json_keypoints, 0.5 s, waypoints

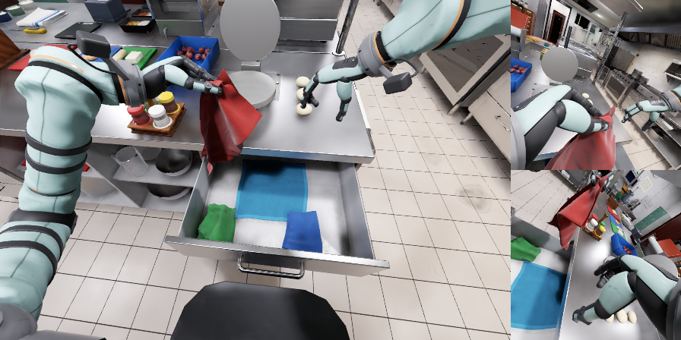R 509 -95 1057, 1 0 -100, 48 88 0, 55, tips 13 1 105, 16 80 106, 4 57 98. L 463 111 1131, -2 -94 -35, -100 1 1, 0, tips 13 -31 106, 14 -43 105, 6 -38 53. Base. Head 6 46. Camera 155 8 1326, 57 7 -82, 10 -100 -2
{"right": {"points": [508.8, -95.0, 1176.8, 491.3, -127.8, 1056.6, 527.7, -61.8, 1056.9], "thumb": [12.7, 0.7, 104.6], "index": [16.2, 79.8, 105.7], "middle": [3.7, 57.5, 98.3]}, "left": {"points": [464.7, 223.1, 1172.1, 452.9, 110.7, 1130.6, 472.9, 110.4, 1130.5], "thumb": [12.8, -30.7, 105.9], "index": [14.2, -43.3, 105.5], "middle": [5.5, -37.9, 52.6]}, "base": [0.0, 0.0, 0.000], "head": [0.098, 0.799]}

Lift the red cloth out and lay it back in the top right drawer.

{"right": {"points": [510.0, -95.2, 1176.8, 489.6, -130.6, 1056.9, 529.3, -60.0, 1056.7], "thumb": [12.7, -10.2, 103.5], "index": [12.9, 89.4, 103.7], "middle": [4.8, 36.7, 62.8]}, "left": {"points": [465.7, 222.4, 1172.8, 453.9, 110.0, 1131.3, 473.9, 109.7, 1131.2], "thumb": [13.7, -46.0, 101.0], "index": [16.1, -30.9, 100.6], "middle": [5.6, -38.0, 52.4]}, "base": [-0.2, 0.0, 0.000], "head": [0.116, 0.794]}
